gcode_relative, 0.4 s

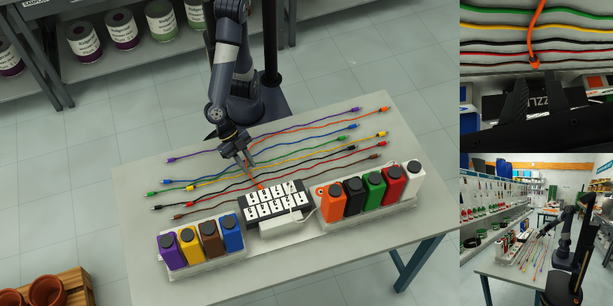R 400 -78 70, 63 28 -72, -44 89 -4, 24. Base. Camera 1222 -237 1443, -55 7 -83, 27 96 -10

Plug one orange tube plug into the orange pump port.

G91 G1 X1.3 Y0.3 Z-4.3 A1.7 B0.1 C-1.8 S23.7
